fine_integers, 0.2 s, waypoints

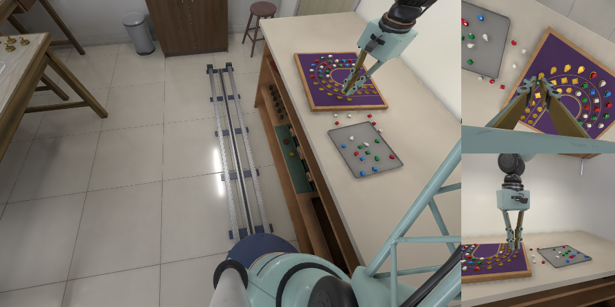R 814 106 78, -1 -1 -100, 57 82 -2, 13. Base. Camera 36 242 625, 41 23 -88, 50 -87 0
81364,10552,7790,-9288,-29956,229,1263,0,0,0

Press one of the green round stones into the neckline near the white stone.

85209,13902,7790,-9372,-30078,-16,0,41,33,1
